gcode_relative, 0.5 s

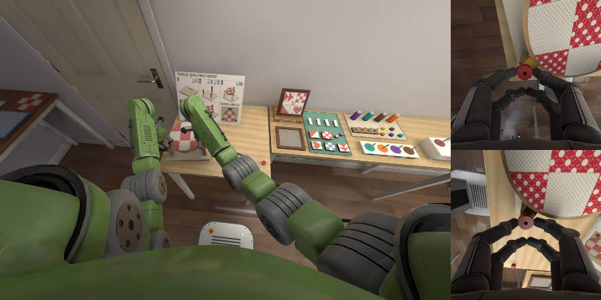R 519 152 992, 2 -9 -100, 99 17 0, 23, tips 18 -19 147, 18 20 147, -18 8 143, -18 -6 143. L 477 365 991, -3 0 -100, -9 -100 0, 23, tips 19 17 146, 18 -22 147, -18 -7 143, -18 7 143. Base. Camera 102 10 1650, 51 5 -86, 10 -99 0

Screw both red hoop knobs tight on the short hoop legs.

T1 G91 G1 X11.2 Y7.3 Z11.2 A2.8 B0.9 C44.7 S33.6
T1 M100 (thumb) 0.0 -5.2 0.6
T1 M100 (index) 0.0 6.2 0.4
T1 M100 (middle) 0.0 13.9 3.8
T1 M100 (ring) 0.0 -15.8 3.7
T2 G91 G1 X3.5 Y-11.9 Z11.7 A-0.1 B-0.4 C44.1 S33.8
T2 M100 (thumb) 0.0 7.1 0.2
T2 M100 (index) 0.0 -4.9 0.2
T2 M100 (middle) 0.0 -14.7 3.5
T2 M100 (ring) 0.0 14.7 3.5
